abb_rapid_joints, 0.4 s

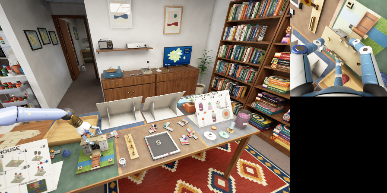R joints 27 55 -25 70 -2 42 -127, 492 -491 148, -4 -45 -89, 0 89 -45, 69, tips 0 -49 147, 35 19 154, -34 19 153. Torso joints 580. Base. Camera -213 -653 801, 84 -26 -47, -31 -95 -2
MoveAbsJ [26.5,55.2,-25.4,69.9,-2.4,42.2,-126.8], vmax, fine, tool0;
g_MoveTo 69.2;
Set_thumb [0.0,-49.2,146.9];
Set_index [35.0,19.0,153.5];
Set_middle [-33.9,18.7,153.2];
Set_torso [580.1];
Set_base [0.0,0.0,0.0];

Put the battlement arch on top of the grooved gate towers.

MoveAbsJ [26.5,55.5,-25.3,70.0,-2.4,41.9,-126.6], vmax, fine, tool0;
g_MoveTo 54.3;
Set_thumb [0.0,-49.3,147.0];
Set_index [31.0,19.0,152.5];
Set_middle [-30.9,17.8,152.2];
